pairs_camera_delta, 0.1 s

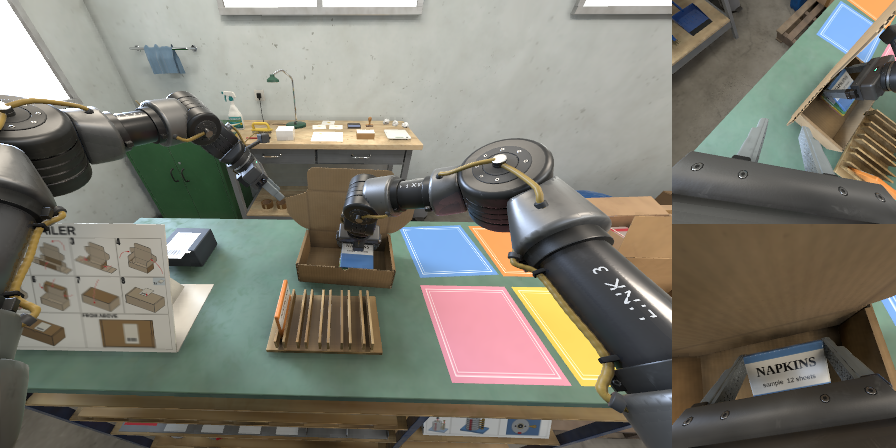R 71 66 728, 5 38 92, 99 6 -8, 100. L -179 -96 681, 52 52 68, 41 55 -73, 44. Base. Head 6 38. Camera 561, 0 -79 -62

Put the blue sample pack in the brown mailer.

R: position x=+0 y=+8 z=+9 rotation rx=+2.9 ry=+0.0 rz=+0.1 grip=-9 | L: position x=+0 y=+0 z=+1 | base forward=+0 left=+0 turn_left=+0.0
